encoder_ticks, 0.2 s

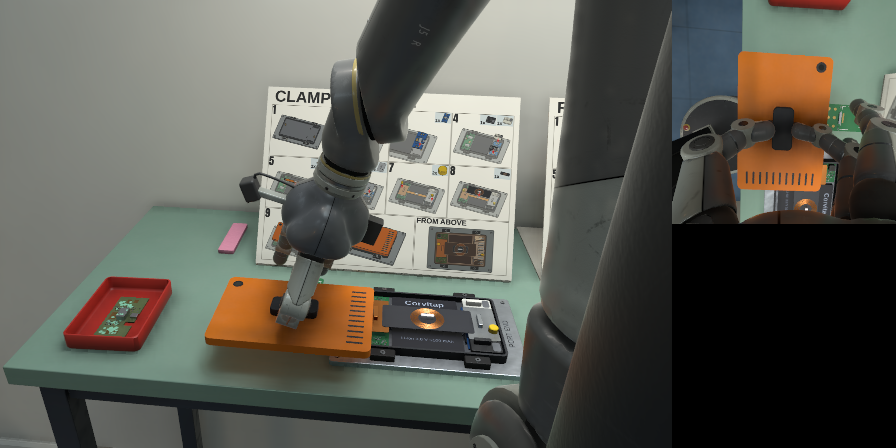R joints 12 1 10 134 15 44 -7, 465 58 77, 18 26 -95, 89 -45 5, 20, tips 0 -24 159, 30 94 176, 0 19 160, -30 100 175. Torso joints 667. Base. Camera -76 219 476, 82 -33 -46, -37 -93 2
2188,2063,2161,3568,2214,2548,1963,20,0,-24,159,30,94,176,0,19,160,-30,100,175,667,0,0,2048

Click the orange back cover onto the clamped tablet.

2235,2062,2116,3569,2206,2584,1867,5,0,-14,153,30,94,176,0,4,152,-30,99,175,667,0,0,2048
